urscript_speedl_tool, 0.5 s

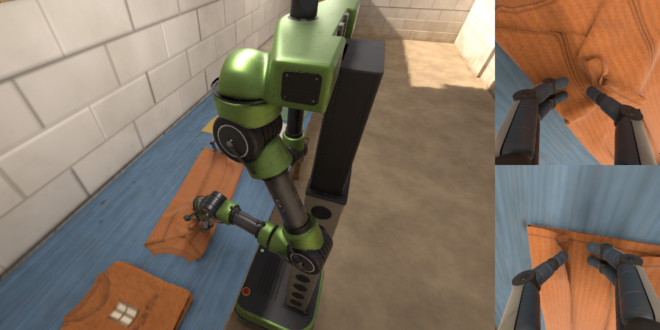R -179 889 1131, -27 96 7, 96 27 -7, 27, tips 0 -23 146, 12 21 147, -12 21 147. L -211 881 625, -19 98 8, -61 -18 77, 26, tips 0 22 145, 12 -21 147, -12 -21 146. Base. Camera 1725, -1 67 75, 100 2 0

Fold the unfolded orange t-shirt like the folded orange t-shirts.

speedl(in_tool([-0.010, 0.027, -0.041, -0.25, -0.04, -0.03]), a=5) # right
rq_move(200) # right
set_thumb([0.000, 0.000, 0.000]) # right
set_index([0.000, 0.000, 0.000]) # right
set_middle([0.000, 0.000, 0.000]) # right
speedl(in_tool([-0.003, -0.010, -0.037, 0.14, -0.08, 0.06]), a=5) # left
rq_move(203) # left
set_thumb([0.000, 0.000, 0.000]) # left
set_index([0.000, 0.000, 0.000]) # left
set_middle([0.000, 0.000, 0.000]) # left
set_base([0.000, 0.000, 0.000])
